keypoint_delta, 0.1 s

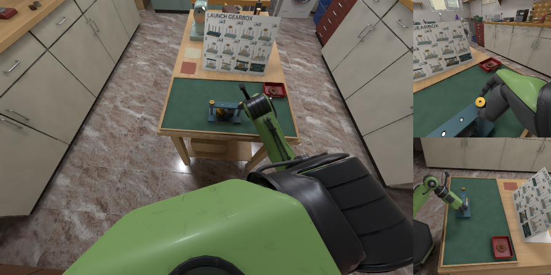R 171 514 438, -37 82 43, 84 10 54, 14, tips 9 27 123, 18 68 125, 6 44 70, -10 40 62. Base. Camera 639, 0 89 45, 100 0 0

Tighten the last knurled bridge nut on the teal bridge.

R500500500497499498504500503t505496501i498502500m500500502r500500502 B500500500
